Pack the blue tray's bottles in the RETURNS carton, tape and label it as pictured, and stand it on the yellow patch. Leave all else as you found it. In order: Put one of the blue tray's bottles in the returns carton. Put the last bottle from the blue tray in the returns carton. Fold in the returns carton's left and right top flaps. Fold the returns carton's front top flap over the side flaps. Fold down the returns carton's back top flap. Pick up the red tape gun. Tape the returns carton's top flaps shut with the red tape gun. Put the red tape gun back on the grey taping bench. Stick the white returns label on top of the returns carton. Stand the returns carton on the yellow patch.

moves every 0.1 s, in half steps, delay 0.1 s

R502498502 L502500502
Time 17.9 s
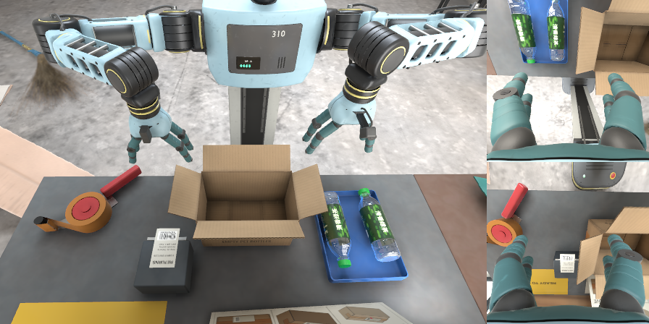C553 R449625351500600500600500504112t519434631i519566631m481566631r481434631e392581401 L552613349500600500400500497112t519566631i519434631m481434631r481566631e616570389

R502496502 L502496502
R500486502e500488498 L502486502e498488498
R500474502e500474498 L500472502e498474498
R500458502e500456498 L500458502e498458498
R502444502e502446498 L500444502e498446500
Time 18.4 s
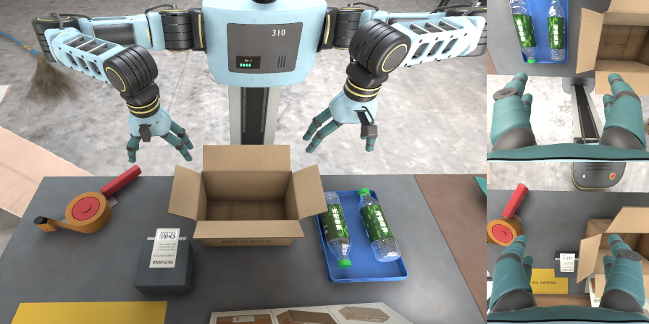C553 R449623351500600500600500504112t519434631i519566631m481566631r481434631e392580401 L552611349500600500400500497112t519566631i519434631m481434631r481566631e616568389

R502432502e503442496 L502434502e498442500
R502430502e503440496 L502430502e498440500
R502434502e502440498 L502434502e498440500
R500442502e500444498 L499442504e498444498
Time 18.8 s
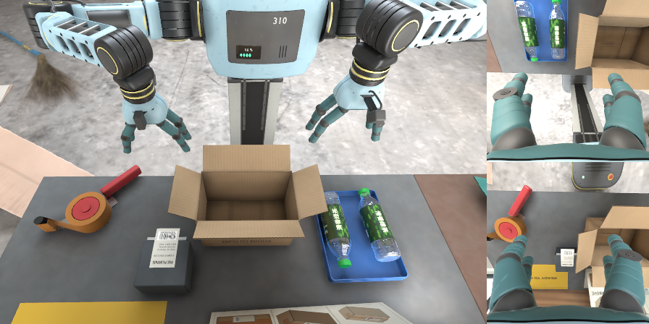C553 R449614351500600500600500504112t519434631i519566631m481566631r481434631e393572401 L552602349500600500400500497112t519566631i519434631m481434631r481566631e615560389

R500444502e500444498 L501444504e500444498
R499440504e500440498 L499440504e500442498
R502436502e500438498 L502438502e500438500
R502436502e500438498 L502438502e498438500
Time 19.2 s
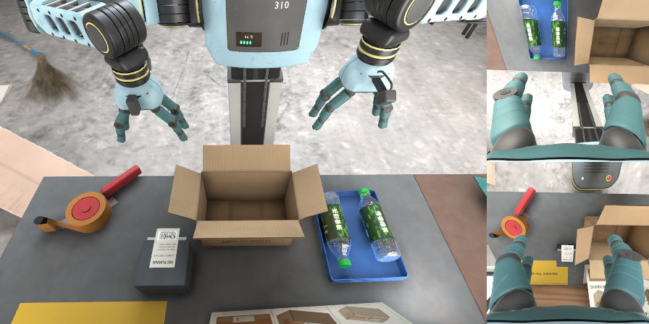C553 R449605351500600500600500504112t519434631i519566631m481566631r481434631e393563401 L551592349500600500400500497112t519566631i519434631m481434631r481566631e615551389

R502440502e502440498 L502440502e498442500
R502446502e500446498 L502444502e498446498
R502446502e500444498 L500444502e498446498
R501442504e500444498 L500444502e498444498
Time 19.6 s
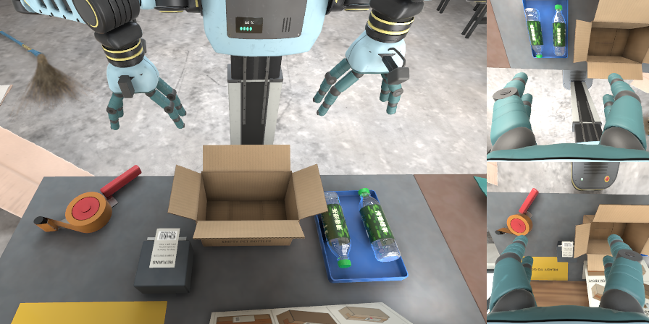C553 R449595351500600500600500504112t519434631i519566631m481566631r481434631e393553401 L552583349500600500400500497112t519566631i519434631m481434631r481566631e615541389

R500442502e500442498 L502444502e500444498
R499442504e500442498 L502444502e500442500
R500448502e500444498 L501448504e500444498
R502460502e500450500 L502460502e500452498
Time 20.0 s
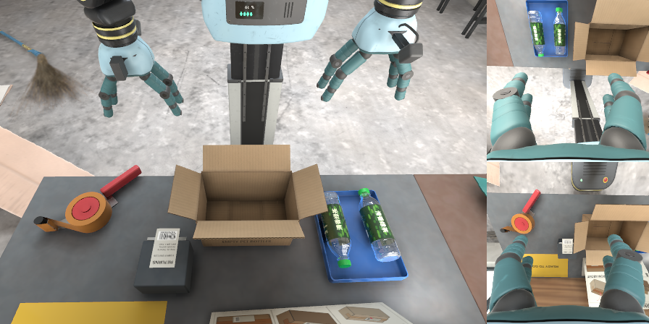C553 R449587351500600500600500504112t519434631i519566631m481566631r481434631e393544401 L552574349500600500400500497112t519566631i519434631m481434631r481566631e615533389

R502474502 L502474502
hold
hold
hold
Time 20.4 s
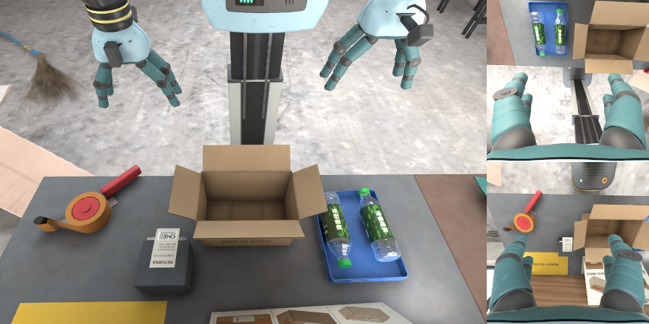C553 R449582351500600500600500504112t519434631i519566631m481566631r481434631e392538401 L552570349500600500400500497112t519566631i519434631m481434631r481566631e616527389

hold
L499498504
B501501493
B504503477
B507505458
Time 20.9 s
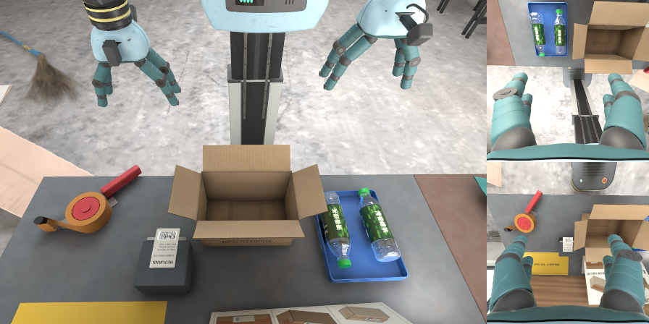C553 R448582352500600500600500502112t519434631i519566631m481566631r481434631e392538401 L551569348500600500400500498112t519566631i519434631m481434631r481566631e615527388

B509507444
B510508436
B511508435
B510507441
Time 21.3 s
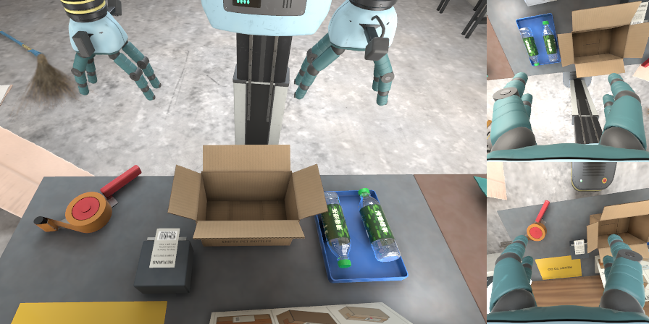C553 R436582359500600500599500486112t519434631i519566631m481566631r481434631e389538416 L536569339500600501401500514112t519566631i519434631m481434631r481566631e608527370

B508506453
B505504469
hold
hold
